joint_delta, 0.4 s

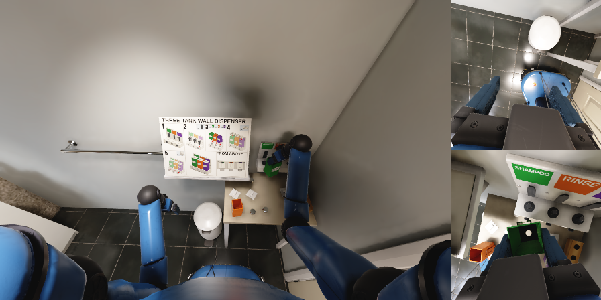R joints 8 24 102 13 -107 -27, 612 -244 302, 35 16 -92, 41 -91 -1, 57. L joints 17 -8 121 2 -107 -16, 382 300 166, 10 0 -99, 0 -100 0, 94. Torso joints 800. Base. Camera 109 2 926, 68 2 -74, 3 -100 0

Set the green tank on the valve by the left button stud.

R450588456416492680494
